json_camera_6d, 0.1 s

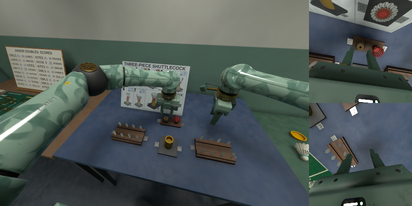R 278 68 490, 0 75 66, 39 -61 69, 54. L 68 59 576, 1 75 66, 98 13 -16, 38. Base. Camera 1350, 0 -75 -66
{"right": {"position": [0.278, 0.068, 0.490], "rotation": [-0.920, -0.259, 0.294, 0.391, -0.606, 0.693], "gripper": 0.054}, "left": {"position": [0.068, 0.059, 0.576], "rotation": [0.206, -0.646, 0.735, 0.978, 0.130, -0.160], "gripper": 0.038}, "base": [0.000, 0.000, 0.000]}

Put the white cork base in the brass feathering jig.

{"right": {"position": [0.278, 0.068, 0.490], "rotation": [-0.920, -0.259, 0.293, 0.391, -0.606, 0.692], "gripper": 0.054}, "left": {"position": [0.068, 0.062, 0.580], "rotation": [0.206, -0.651, 0.731, 0.979, 0.129, -0.161], "gripper": 0.038}, "base": [0.000, 0.000, 0.000]}
